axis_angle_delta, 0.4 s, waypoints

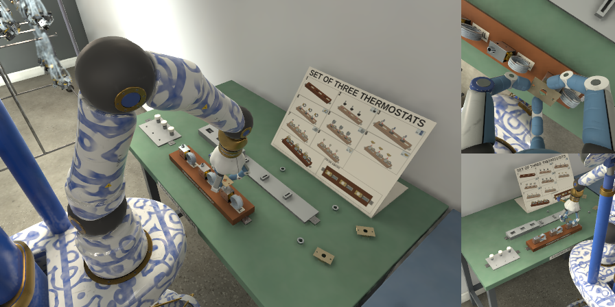R 378 78 933, -3 29 -96, 17 -94 -29, 29, tips 0 -21 131, 21 11 132, -21 10 132. Base. Camera 124 -490 1559, 34 68 -65, 89 -46 -2

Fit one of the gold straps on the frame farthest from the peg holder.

position: 0.0 0.0 -0.4; rotation: 0.63 -0.77 -0.12 0.2; gripper: 1.5; thumb: 0.0 0.0 0.0; index: -0.5 -0.1 -0.2; middle: 0.5 -0.1 -0.2
base: 0.0 0.0 0.0
